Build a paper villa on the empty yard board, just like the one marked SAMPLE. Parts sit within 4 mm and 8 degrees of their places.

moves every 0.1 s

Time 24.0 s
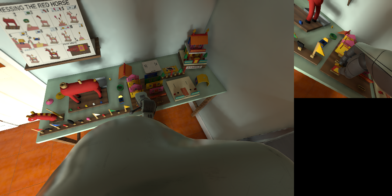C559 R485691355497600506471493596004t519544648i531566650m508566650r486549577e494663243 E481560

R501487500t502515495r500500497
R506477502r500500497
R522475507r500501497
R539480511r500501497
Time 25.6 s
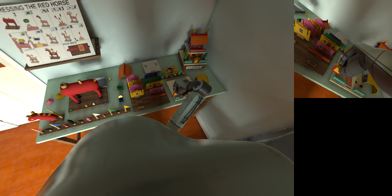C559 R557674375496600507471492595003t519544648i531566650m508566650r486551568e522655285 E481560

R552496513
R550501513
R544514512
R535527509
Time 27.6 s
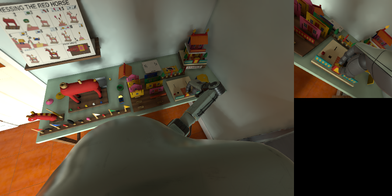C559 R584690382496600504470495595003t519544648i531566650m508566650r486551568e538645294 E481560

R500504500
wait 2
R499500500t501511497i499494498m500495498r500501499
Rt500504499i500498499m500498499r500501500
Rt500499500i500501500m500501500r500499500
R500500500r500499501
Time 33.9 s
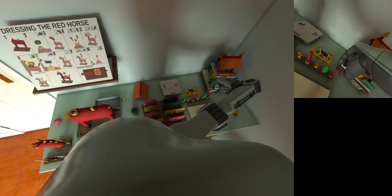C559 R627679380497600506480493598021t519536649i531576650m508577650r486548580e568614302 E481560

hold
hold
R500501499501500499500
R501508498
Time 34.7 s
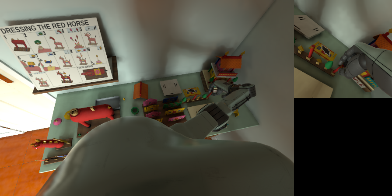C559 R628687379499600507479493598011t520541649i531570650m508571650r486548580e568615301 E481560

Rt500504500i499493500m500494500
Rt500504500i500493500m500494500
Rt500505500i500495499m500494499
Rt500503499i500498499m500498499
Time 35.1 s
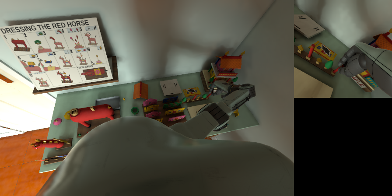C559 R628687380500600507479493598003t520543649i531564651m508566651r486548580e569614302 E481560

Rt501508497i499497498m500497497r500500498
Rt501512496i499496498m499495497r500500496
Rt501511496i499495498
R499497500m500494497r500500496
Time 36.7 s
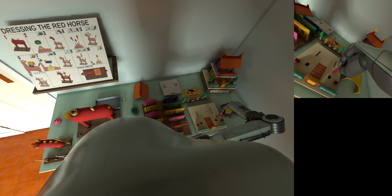C559 R631679332499600510480490598000t520546648i531562649m508566650r486551567e561637274 E481560

R501513485
R500507495
hold
R500500499
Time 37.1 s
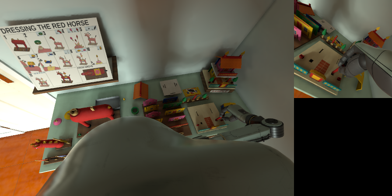C559 R631682328498600509480491598000t520546648i531562649m508566650r486551567e560638272 E481560

hold
hold
hold
R500502500499500499500
R500504500499499497500
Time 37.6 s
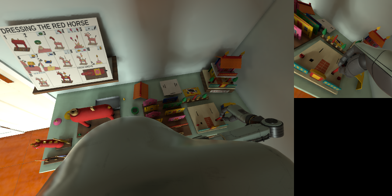C559 R631683328499600508480492598000t520546648i531562649m508566650r486551567e560638272 E481560

R500505500
R500505500
R500506500
R500506500
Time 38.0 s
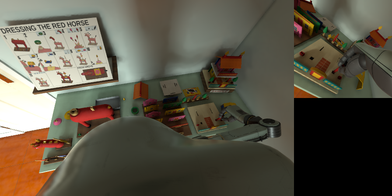C559 R631685328500600508479492597000t520546648i531562649m508566650r486551567e560638272 E481560

R500506500
R500505500
hold
hold
R499500500t499507498i499497499m500495498
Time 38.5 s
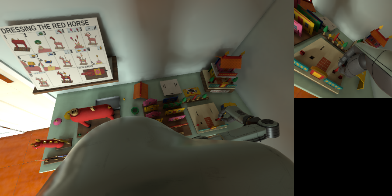C559 R631687328501600508479492597000t520546648i531562649m508566650r486551567e560638272 E481560

Rt500502500i500499500m500499500
Rt500499500i500501500m500501500
R500500500
Ri500501500m500501500
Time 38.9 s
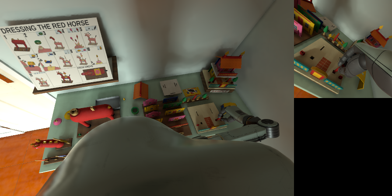C559 R631687328501600508479492597002t520544648i531563650m508567650r486551567e560639272 E481560

Rt500499500i500501500m500501500
Rt500496500i500504500m500504500
Rt500492500i501511500m500509500r500499504
Rt499492500i499514499m500510499r500497507
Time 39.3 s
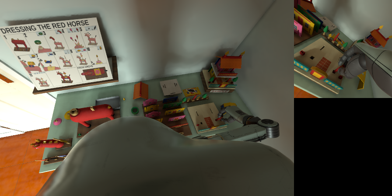C559 R631687328501600508479492597011t520540648i532569650m508572650r486551568e560638272 E481560

Rt499495500i499508500m500505500r500497508
R500498500t500499500m500501500r500499507
R500488501i500499501r500500505
R499477505t500498500i500502500m500502500r500500503
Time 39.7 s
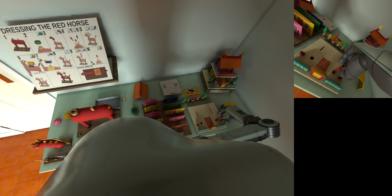C559 R631686328500600508479492597022t520536648i531577650m508577650r486548577e560638272 E481560

R494477522t500494500i500506500m500505500r500500502
R488485540500500501500t500491500i500509500m500508500
R486492550
R486497553499500501500
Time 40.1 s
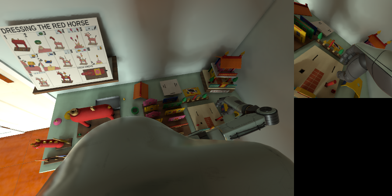C559 R627677343500600508479492597038t520528648i531585650m508584650r486548580e559637279 E481560

R486500552
R486501551
R486503551500501500500
R486506550
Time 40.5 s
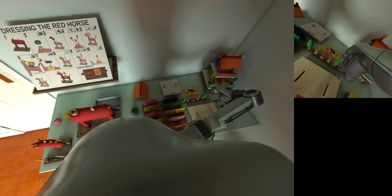C559 R621678366499600506480494598040t520527648i531586650m508585650r486548580e559633291 E481560

R489512538501500500500
R494515523501500500500
R498511509
hold
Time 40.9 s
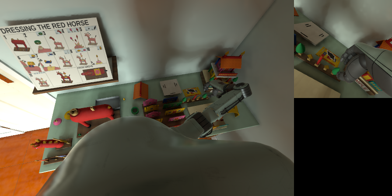C559 R617683377498600506480494598040t520527648i531586650m508585650r486548580e558629297 E481560

hold
R500500500
R500501500
R500507500
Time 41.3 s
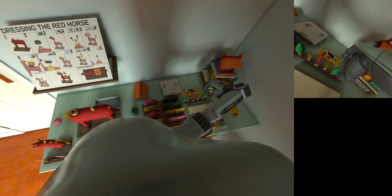C559 R617683377499600507480493598040t520527648i531586650m508585650r486548580e558630297 E481560

R500514500
R500518500
R500520500t500501500i500499500m500499500
R500520500t500505500i500495500m500495500
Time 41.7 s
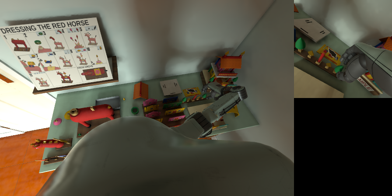C559 R617690377498600507480493598040t520527648i531586650m508585650r486548580e558629297 E481560

R500517500
R500510500i500495500m500495500
Rt500503500i500495500m500495500
Ri500495500m500495500
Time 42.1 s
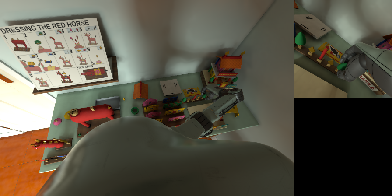C559 R617696378498600507480493598029t520531648i531580650m508579650r486548580e559628297 E481560

Rt500503500i500495500m500495500
Rt499503500i500495500m500495500
Rt499498500i500498500m499500500
Rt500502499m500499499
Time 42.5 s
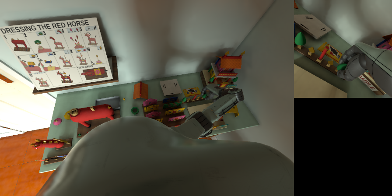C559 R617696378499600507480493598024t519532648i531575650m508575650r486548580e559629297 E481560

Rt501507498i499498498m500497498r500500497
R500499499t501510498i499496498m500495498r500500496
R500490499
R500479498i499495499r500500497
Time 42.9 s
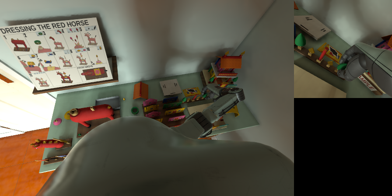C559 R617693377499600507480493598021t520535648i531575649m508575649r486548576e558629297 E481560

R506476485r500500497
R513479470500500500500r500500497
R519485461r500501497
R521491458r500501497
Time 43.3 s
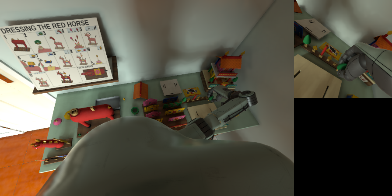C559 R624685364499600507480493598021t520534648i530574650m508574649r486549572e559632291 E481560

R521494456499500500500
R520495456r500501497
R520496457498500500500
R521497457
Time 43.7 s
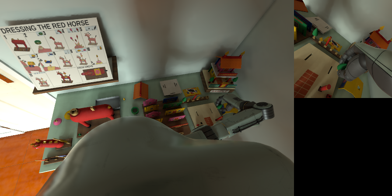C559 R633683345500600506480494598021t520534648i530574650m508574649r486550568e564632283 E481560

R521499457t500508498i500496499r500502499
R519502459
R514507470
R508512482
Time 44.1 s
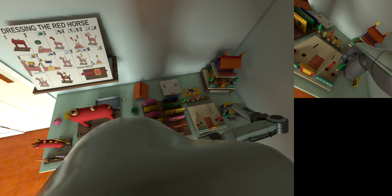C559 R640685330499600506480494598021t520534648i531574650m508574649r486552568e569629275 E481560

R503510493
R501503498
hold
hold
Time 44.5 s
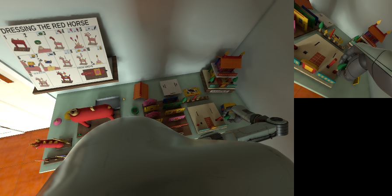C559 R641686328499600505480495598021t520534648i531574650m508574649r486552568e569628274 E481560

hold
R500502500500499500500
R500505499
R500505498
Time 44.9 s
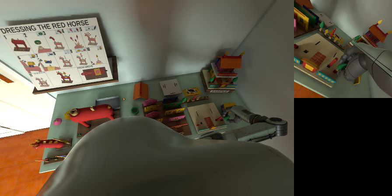C559 R641688328499600505479495598021t520534648i531574650m508574649r486552568e570628274 E481560

R500505499
R500505500
R500505500
R500505500
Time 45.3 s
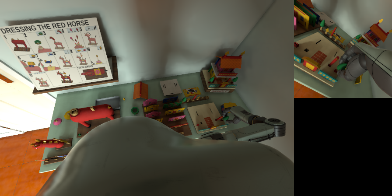C559 R641690328499600505479495598021t520534648i531574650m508574649r486552568e570628274 E481560

R500506500
R500505500
R500505500
hold
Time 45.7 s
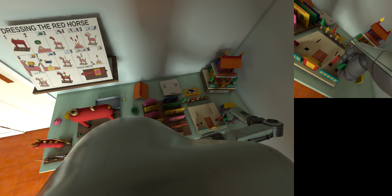C559 R641692328499600505479495598021t520535648i531574650m508574649r486552568e570628274 E481560

hold
R499501500
hold
Rt500506499i499497499
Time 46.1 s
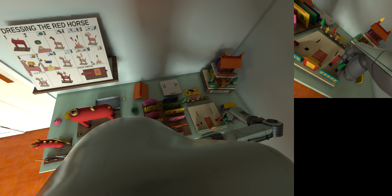C559 R641692328499600505479495598021t519534648i531574650m508574649r486552568e570628274 E481560

Rt500502500i500499500m500499500
R500500500t500499500i500501500m500501500
hold
Ri500501500m500501500
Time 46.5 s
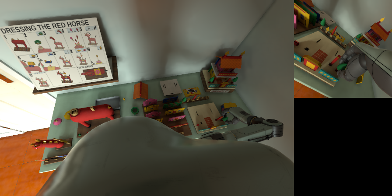C559 R641692328499600505479495598024t519533648i531575650m508576650r486552568e570628274 E481560

Rt500499500i500501500m500501500
Rt500497500i500503500m500503500
Rt500493500i500508500m500509500r500499503
Ri500508500r500499506
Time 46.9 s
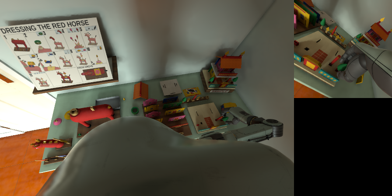C559 R641692328499600505479495598031t519529648i531579650m508580650r486552568e570628274 E481560

Ri500506500m500506500r500499506
R500498500t500500501r500499506
R500488500r500498505
R499476501r500498505
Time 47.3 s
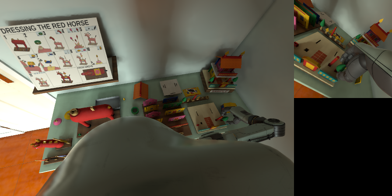C559 R641689328499600505479495598040t519527649i531585650m508586650r486549577e570628274 E481560

R491468505
R482467510
R470477518
R460489525
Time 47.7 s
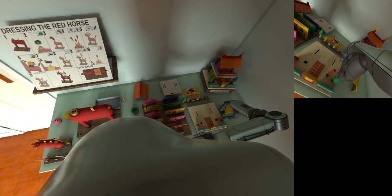C559 R631677334500600505479495598040t519527649i531585650m508586650r486548580e564634276 E481560

R455498528
R454500528
R454501528501500501500
R454501528
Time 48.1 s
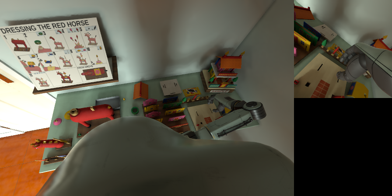C559 R611677346500600506480495598040t519527649i531585650m508586650r486548580e550644279 E481560

R455502528
R455503527
R455504527
R455504527501500501500
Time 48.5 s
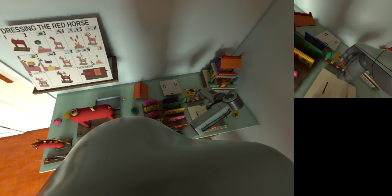C559 R591678358500600506480494598040t519527649i531585650m508586650r486548580e537651281 E481560

R456505527
R458507525
R468511519
R480515512
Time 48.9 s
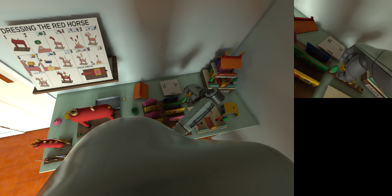C559 R575682367499600506480494598040t519527649i531585650m508586650r486548580e527655282 E481560

R491510505
hold
R500500500
hold
R500501500
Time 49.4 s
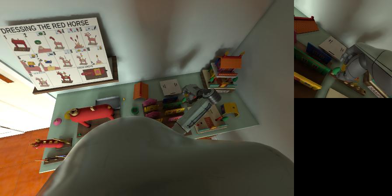C559 R574684368499600506480494598040t519527649i531585650m508586650r486548580e525655281 E481560

R501507500
R501513501501500501500
R501518501
R500520500t500503499i500499500m500499500
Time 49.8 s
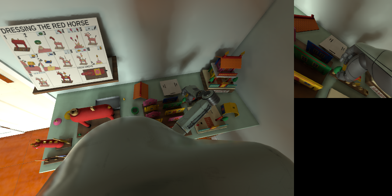C559 R574689369498600507480493598040t519527649i531585650m508586650r486548580e524656281 E481560

R500519500t500507499i500496500m500495500
R500516500t500506500i500496500
R500509500i500496500m500495500
Rt500503500i500496500m500495500
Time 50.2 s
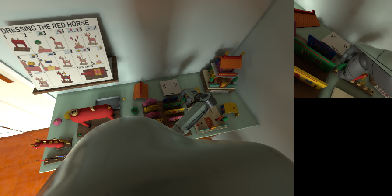C559 R574695369498600507480493598030t519533649i531582650m508581650r486548580e523656280 E481560

R500500500t500504500i500496500m500495500
Rt500504500i500495500m500495500
Rt500499500i500495500m500500499
Ri500495500m500501500
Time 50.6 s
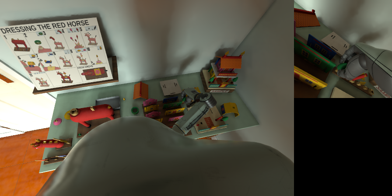C559 R574696369498600507480493598023t519534649i531576650m508577650r486548580e523656280 E481560

Rt500506499i499500500m500498500
Rt501511498i499500499m500495499r500500497
R500499500t501508498i500501499m500497499r500500496
R500490500i500498499m500496498
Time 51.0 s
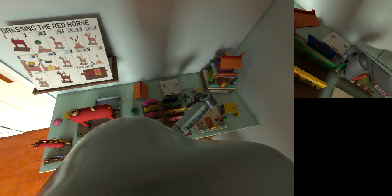C559 R574696369498600507480493598022t520536649i531577650m508577650r486549577e523656280 E481560

R500480498t500506498i500496499r500500497
R505477485t500507498i499496499r500500497
R511479470t500508498r500500497
R514485460499500500500t500509498m500495498r500501497
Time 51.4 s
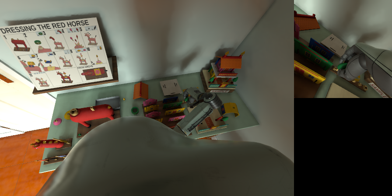C559 R577686362499600508480492598021t520536648i531576650m508577650r486549573e524656278 E481560

R516490456t501510498i499496499r500501497
R516494455m500494498r500501497
R516496455r500501497
R516497455498499500500
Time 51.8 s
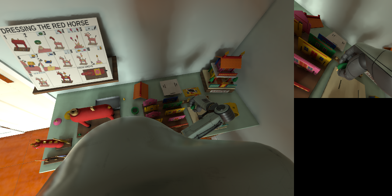C559 R584683343499600507480493598021t520536649i530576650m509577650r486550569e525658271 E481560

R517498455
R517500455r500501499
R516503457499500500500
R511508468
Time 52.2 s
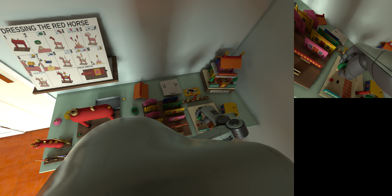C559 R591683323499600507479494598021t520536649i530576650m509576650r486551568e526658265 E481560

R506512482
R503509492
R501504498
R500501500
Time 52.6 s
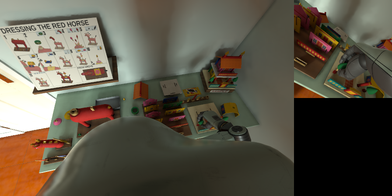C559 R593687318499600506479494598021t520536649i530576650m509576650r486551568e526658263 E481560

hold
hold
R500501498501500500500
R501502497503500500500
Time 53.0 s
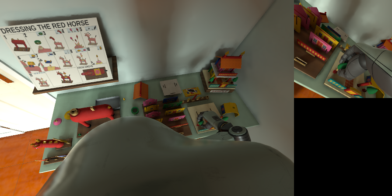C559 R593687318499600507479493598021t520536649i530576650m509576650r486551568e526658263 E481560

R501503497503500500500
R500504498t499510497i500496499
R500505499
R500505500
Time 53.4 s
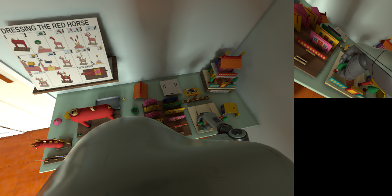C559 R593689317499600509479491597021t519537648i531576650m509577650r486551568e525659262 E481560

R500505500
R500505500
R500505500
R499505500
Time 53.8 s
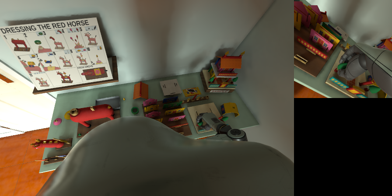C559 R593691317499600509479491597021t519537648i531576650m509577650r486551568e525659262 E481560

R499505500
R500504500
hold
hold
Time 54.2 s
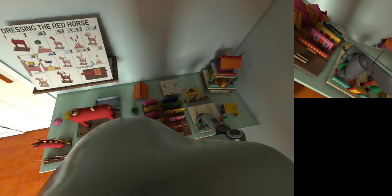C559 R593692317499600509479491597021t519537648i531576650m509577650r486551568e524659262 E481560

Rt501508498i499497499m499495498
R500499500t500503500i500499500m500498500
Rt500499500i500501500m501500500
Rm500501500
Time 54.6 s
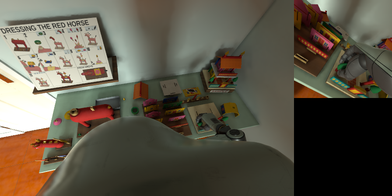C559 R593692317499600509479491597023t519535649i531577650m509578650r486551568e524659262 E481560

Ri500501500
Rt500500499i500501500m500501500
Rt500498500i500503500m500503500
Rt500493500i500506500m500507499r500499503
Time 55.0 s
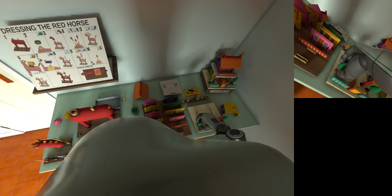C559 R593692317499600509479491597026t519534648i531578650m509579650r486551568e524659262 E481560

Rt500492500i500507500m500507499r500499506
Rm500504500r500499506
Rr500499507
R500496500r500499506e500496500
